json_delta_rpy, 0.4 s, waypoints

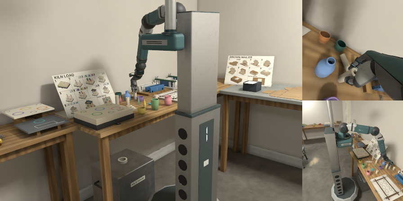R 661 -185 872, 0 0 -100, 95 -32 0, 20, tips 16 28 124, 22 63 125, 4 62 125. Base. Camera -928 1136 1326, 70 -66 -25, -69 -72 -3

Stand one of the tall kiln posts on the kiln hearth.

{"arm": {"position": {"x": -2.7, "y": 4.5, "z": 46.9}, "grip": 0.05, "thumb": {"thumb_x": 0.8, "thumb_y": 7.5, "thumb_z": -1.6}, "index": {"index_x": -0.4, "index_y": -5.3, "index_z": -1.7}, "middle": {"middle_x": 0.2, "middle_y": -3.1, "middle_z": -1.3}}}
